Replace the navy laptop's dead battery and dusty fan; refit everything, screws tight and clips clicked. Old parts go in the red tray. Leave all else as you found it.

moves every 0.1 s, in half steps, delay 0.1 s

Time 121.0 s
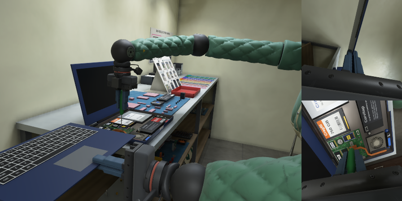C514 R475560463501600500581500441017e564493553 L473562362407500537500400500003e603499264

R502494502500614502500
R504498503500612500500
R504496501500614500500
R504496501500612500500
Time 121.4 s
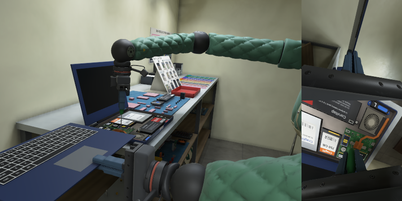C514 R475560463500600500513500401017e564490553 L473562362407500537500400500003e602498264

R504498501500612500500
R504496503500612500500
R502496502500614500500
R502496500500614500500
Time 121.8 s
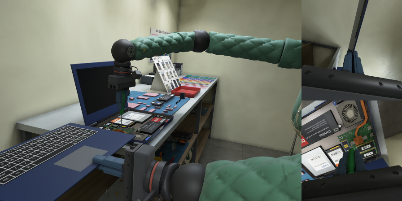C514 R475560463500600500438500422017e564488552 L473562362407500537500400500003e602498264

R504496501500612500500
R504496501500612500500
R504496501500612500500
R504498501500612500500e494490479
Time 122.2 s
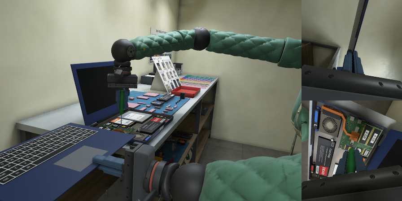C514 R475560463500600500400500491017e564485552 L473562362407500537500400500003e602498264

R502498500500594500500
R502502500500550500500
R504506501500494500500
R504502503500438500500
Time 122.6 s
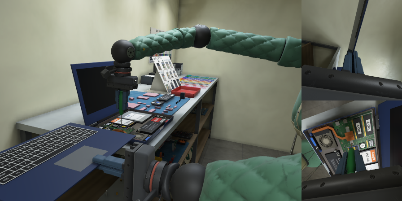C514 R475560463500600500409500542017e564482551 L473562362407500537500400500003e602498264

R504502501498402500500
R502502500498390500500
R502502500500384500500
R502502500500384500500
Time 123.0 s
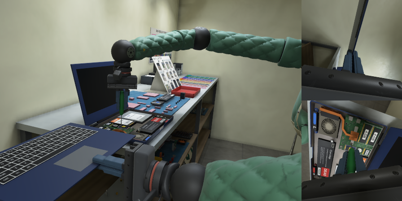C514 R475560463500600500403500476017e564485551 L473562362407500537500400500003e602498264

R502502500498386500500
R504502501498386500500
R504502501498386502500
R504502501498386500500
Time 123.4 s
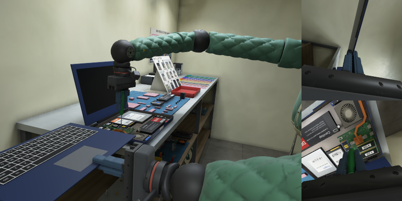C514 R475560463500600501450501413017e564488552 L473562362407500537500400500003e602498264

R502502500498386500500
R502502500498386500500
R504502501498386500500
R504502501498386500500
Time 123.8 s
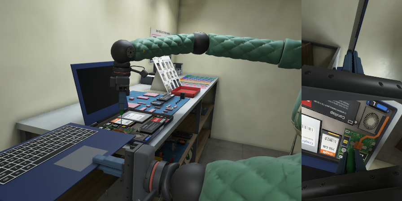C514 R475560463500600501529500404017e564491552 L473562362407500537500400500003e602498264

R504502501498386500500
R504502501498384500500
R504502501498384500500
R504502501498384500500e493516484
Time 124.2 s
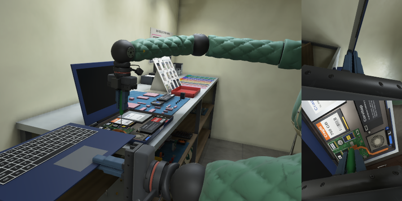C514 R475560463500600500588500453017e564493553 L473562362407500537500400500003e602498264

R504502501498384500500
R504502501500384500500
R504502501500384500500
R502502500498384500500
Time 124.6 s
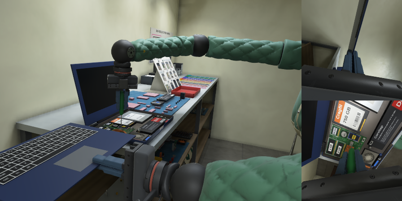C514 R475560463500600501595500532017e564494553 L473562362407500537500400500003e602498264

R502502502498384500500
R504502503498386500500
R504502501500386500500
R504502501500386500500
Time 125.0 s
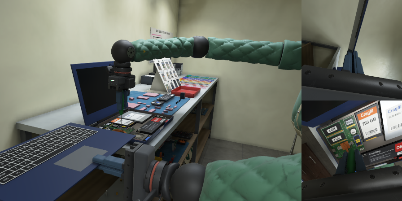C514 R475560463500600500542500591017e564495553 L473562362407500537500400500003e602498264

R504502501500384500500
R504502503498382500500
R504502503500388500500
R502502500500424500500
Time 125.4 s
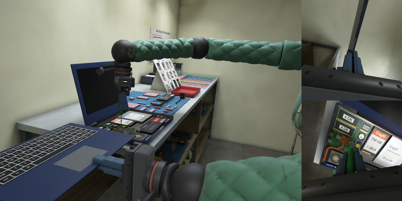C514 R475560463500600500463500593017e564497553 L473562362407500537500400500003e602498264

R502502500500464500500
hold
hold
R504496501
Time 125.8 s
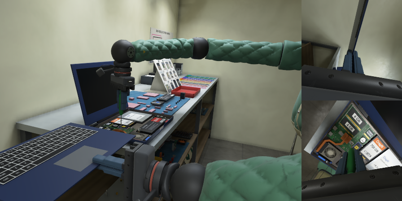C514 R475560463500600500442500581017e564497553 L473562362407500537500400500003e602498264

R504488501498506500500
R502482500500544500500
R502480500500588500500e495488483
R503486496500612500500
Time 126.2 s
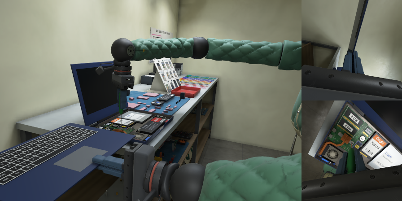C514 R475559463500600500452500588017e564496553 L473562362407500537500400500003e602498264

R501490496500618500500
R499496494500616500500
R499496494500616500500
R499498492500616502500
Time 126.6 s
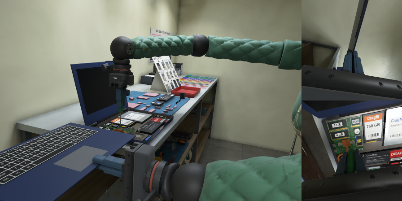C514 R474557461500600500531500595017e564494552 L473562362407500537500400500003e602498264

R498496489500618502500
R498496487500618500500
R498496486500616500500
R498496487500616500500
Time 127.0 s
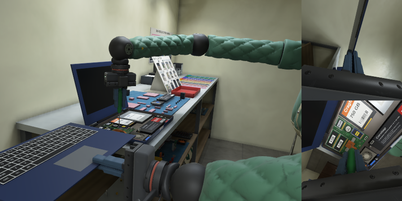C514 R473557459500600500595500531017e563493549 L473562362407500537500400500003e602498264

R496496487500618500500
R496496487500618502500
R496496485500616502500
R498496487500614500500e490496466
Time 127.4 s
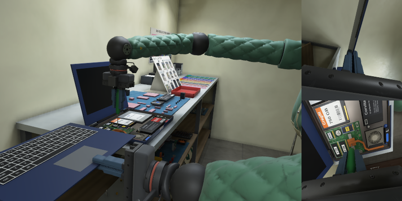C514 R472558456500600500586500450017e562491546 L473562362407500537500400500003e602498264

R498496487500616500500
R496496489500618500500
R498498489500618500500
R498496489500616500500
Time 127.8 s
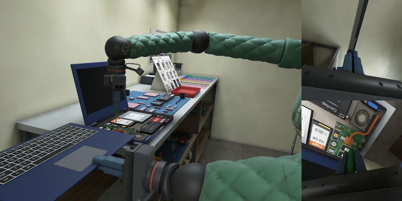C514 R471558453500600500520500402017e561489543 L473562362407500537500400500003e602498264

R500496490500616500500
R499496492500616500500
R499498494500616500500
R501500494502616500500
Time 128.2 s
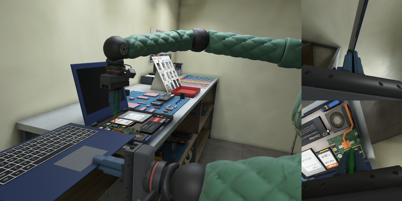C514 R470558451500600500441500419017e560487540 L473562362407500537500400500003e602498264

R501500496502618500500
R503500496500618500500e495494473
R504502499500616500500
R504502501500614500500e498464465
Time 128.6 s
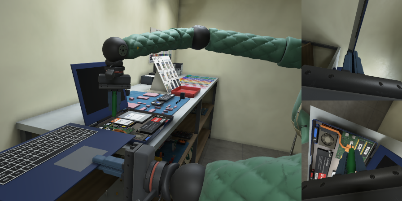C514 R469559450500600500400500490017e560484538 L473562362407500537500400500003e602498264

R502500502500584500500e499456461
R502494502500538502500
hold
R504496503500500500500
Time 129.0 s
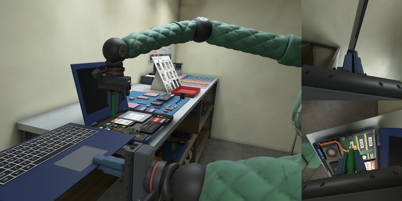C514 R470559450500600500407500537017e561475535 L473562362407500537500400500003e602498264

hold
R502496500500502500500
R504498501500508500500
R504500501500518500500
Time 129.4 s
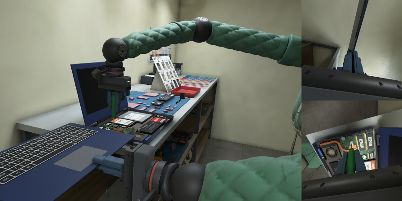C514 R469559450500600500408500539017e561475535 L473562362407500537500400500003e602498264

R504502501500518502500
R502502500
R504504503500502500500
R504504503500498500500
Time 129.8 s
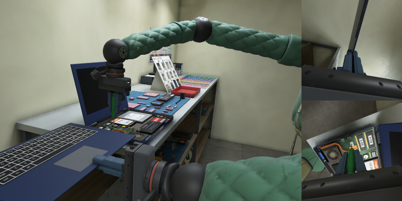C514 R469560450500600500412500547017e561475535 L473562362407500537500400500003e602498264

R504502501500466500500
R502502502500422500500
R502502500500392500500e489556494
R502502500500386500500e491588507
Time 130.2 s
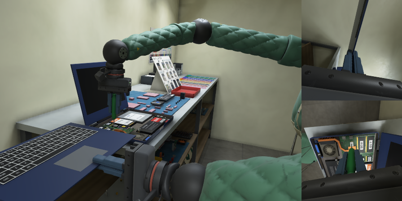C514 R470561450500600500401500513017e561477535 L473562362407500537500400500003e602498264

R504502503500386500500e491586505
R504502503498386500500
R502502502498388500500
R502502500500386500500
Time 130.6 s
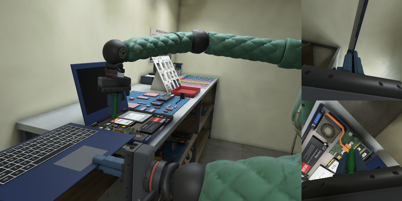C514 R469561450500600500423500437017e560489539 L473562362407500537500400500003e602498264

R504502501500388500500
R504502501500388502500
R504502501500384500500
R504502501500386500500
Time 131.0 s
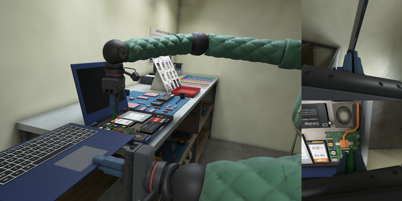C514 R469561450500600500492500400017e560492539 L473562362407500537500400500003e602498264

R504502501500388500500
R504502501500386500500
R504502501500386500500
R504502503500386500500
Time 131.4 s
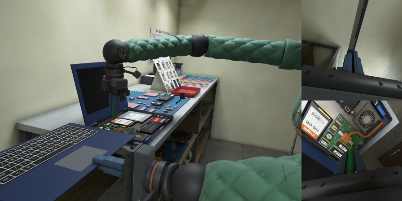C514 R469561450500600500567500426017e560493539 L473562362407500537500400500003e602498264

R504502503500388500500
R504502503500388500500
R504502501500388500500
R504502501500386500500
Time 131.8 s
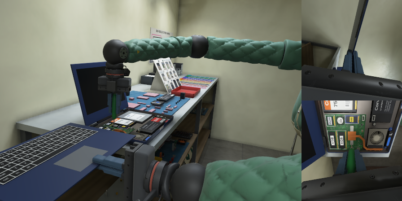C514 R470561450500600500600500496017e560495540 L473562362407500537500400500003e602498264

R504502501500386500500
R504502503500386500500
R504502503500388500500
R502502502500388500500
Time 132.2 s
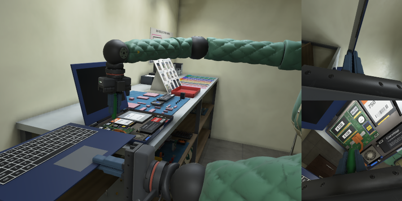C514 R470561450500600500572501570017e560496540 L473562362407500537500400500003e602498264

R502502502502386500500
R502502500502386500500
R504502501500386500500
R504502503500386500500
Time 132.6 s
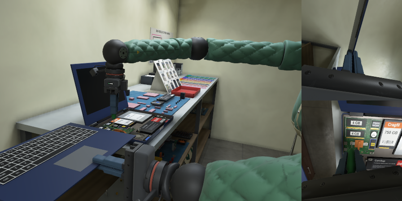C514 R470561450500600500499500600017e560497540 L473562362407500537500400500003e602498264

R504502503500400500500
R504502503500442500500
R504502503500478500500
hold
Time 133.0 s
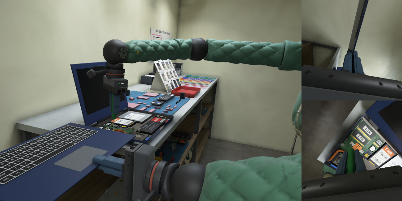C514 R470561450500600500446500584017e560498540 L473562362407500537500400500003e602498264

hold
R502496500
R502492500500508500500
R504492501500546500500
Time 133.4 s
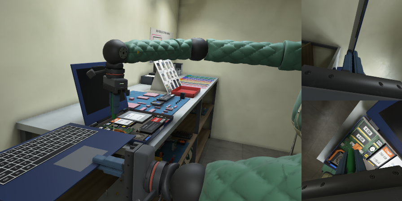C514 R469561450500600500445500584017e560498540 L473562362407500537500400500003e602498264

R504492501500586500500
R504494501500608500500
R504496501500610500500
R504496503500614500500
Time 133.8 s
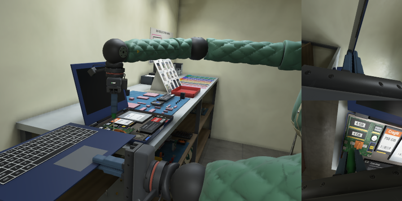C514 R470560450500600500502500600017e560497540 L473562362407500537500400500003e602498264

R502496502500612500500e494498479
R502496500500610500500 Le487508504
R504496501500612500500
R504500501500612500500
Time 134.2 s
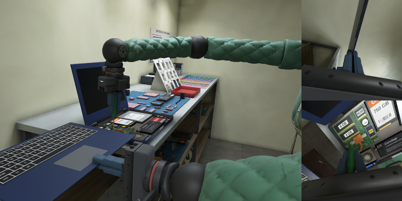C514 R469560450500600500573500568017e560496540 L473562362407500537500400500003e602497264

R502494500500614500500
R504496501500614500500
R504496501500612502500e493498481
R502496502500612502500 Le487508504
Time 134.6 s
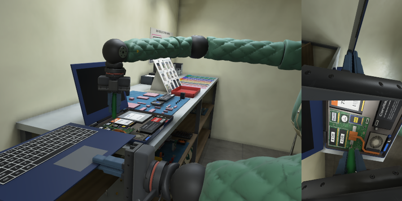C514 R470560450500600500600499494017e560495540 L473562362407500537500400500003e602498264

R502494502500612500500
R504498503500616500500e492502476
R502494500500618500500
R504496501500616500500
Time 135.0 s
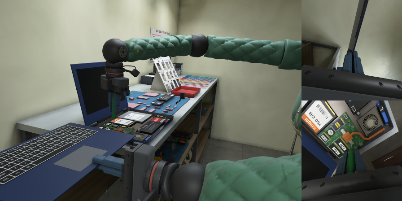C514 R469560450500600500564500423017e560493540 L473562362407500537500400500003e602498264

R504498501500618500500
R504496501500616500500
R504496501500618500500
R502496502500618500500
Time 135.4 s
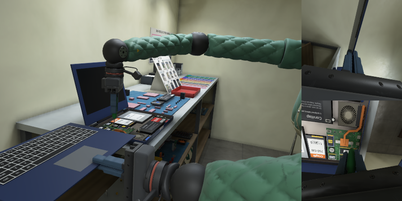C514 R470560450500600500485500401017e560492539 L473562362407500537500400500003e602498264

R502496502500616500500
R502496500500620500500e496492477
R504496501500618500500
R504496501500618500500
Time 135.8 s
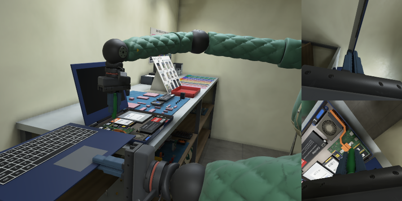C514 R469560450500600500416500445017e560489539 L473562362407500537500400500003e602498264

R504496501500616500500e496482475
R504496501500618500500e499444461
R504496501500606500500e502412443
R502498502500566500500
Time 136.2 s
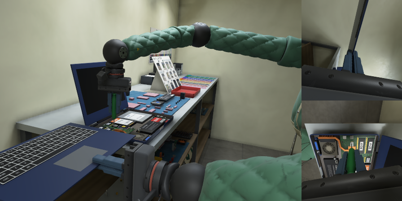C514 R470561450500600500403500525017e560481537 L473562362407500537500400500003e602498264

R502502502500514500500e495494471
R503506505500454500500
R504502503500408500500e490548498
R504502501500386500500e486592512
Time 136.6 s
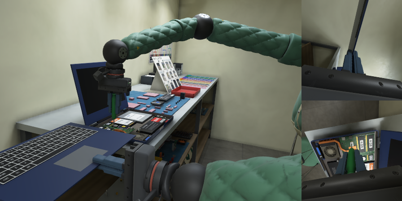C514 R470561450500600500402500522017e561472533 L473562362407500537500400500003e602498264

R502502500500382500500e485614514
R502502502500384500500
R504502503498384500500
R504502501500386500500
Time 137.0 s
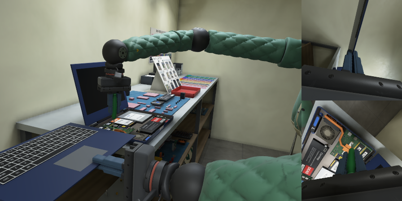C514 R469561450500600500417500444017e560487538 L473562362407500537500400500003e602498264

R504502501500386500500
R504502501500386500500
R504502503498384500500
R504502503500384500500
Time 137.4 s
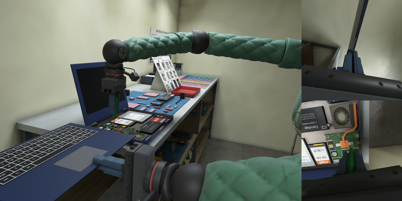C514 R469561450500600500483500401017e560490539 L473562362407500537500400500003e602498264

R504502501500384500500
R504502501500388500500
R504502501500388500500
R504502503500386500500
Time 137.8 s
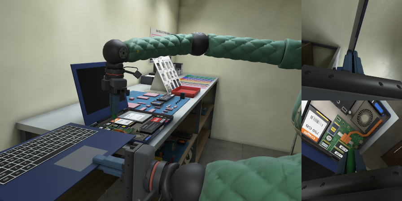C514 R469561450500600500560500420017e560492539 L473562362407500537500400500003e602498264

R504502503500384500500
R504502503500386498500
R504502503500384498500
R504502501500386500500
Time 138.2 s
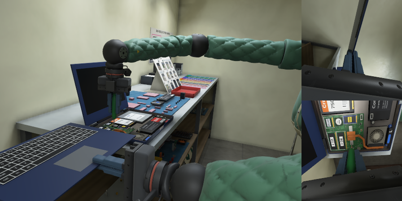C514 R470561450500600500599500488017e560494539 L473562362407500537500400500003e602498264

R504502503500386500500
R504502503500386500500
R504502503500388500500
R504502503500386500500
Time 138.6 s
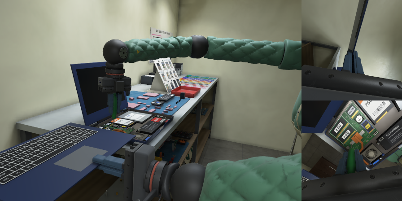C514 R470561450500600500583500556017e560495540 L473562362407500537500400500003e602498264

R504502503500386498500
R502502502500386498500
R504502503500388500500
R504502503500384500500
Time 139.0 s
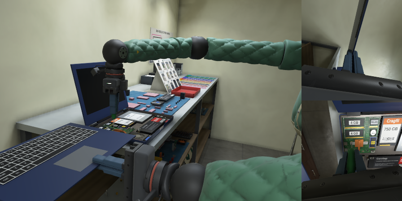C514 R469561450500600500507500600017e560497540 L473562362407500537500400500003e602498264

R504502503500388500500
R504502503500414500500
R504502503500458500500
hold
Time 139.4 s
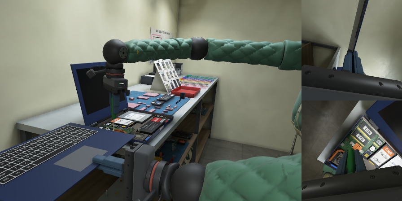C514 R470561450500600500444500583017e560498540 L473562362407500537500400500003e602498264

hold
R504498501
R504494501500506500500
R504492503500544500500
R504492503500586500500
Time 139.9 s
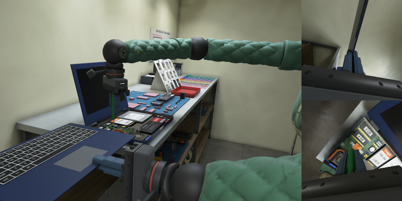C514 R470560450500600500444500583017e560497540 L473562362407500537500400500003e602498264

R504494503500608500500
R502496500500610500500
R502498500500612500500
R504498501500614500500e494500479
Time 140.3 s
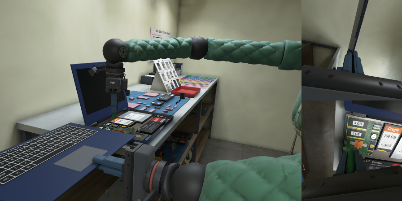C514 R470560450500600500508500600017e560497540 L473562362407500537500400500003e602498264

R504496501500614502500
R504494501500614502500
R502494500500612500500
R502496502500614500500
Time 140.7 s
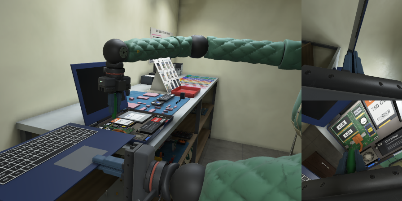C514 R470560450500600500578500563017e560495540 L473562362407500537500400500003e602498264

R502496500500612500500
R504496501500612500500
R504496501500612500500
R504498503500612502500
